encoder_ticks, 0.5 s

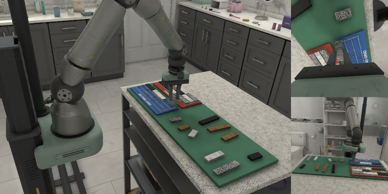R joints 21 28 28 114 -19 42 -57, 499 18 70, 0 0 -100, -97 24 0, 22. Torso joints 524. Base. Camera -64 -863 643, 38 79 -49, 91 -42 2
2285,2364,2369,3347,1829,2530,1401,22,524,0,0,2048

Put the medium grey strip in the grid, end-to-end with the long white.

2295,2373,2408,3379,1793,2506,1285,0,524,0,0,2048
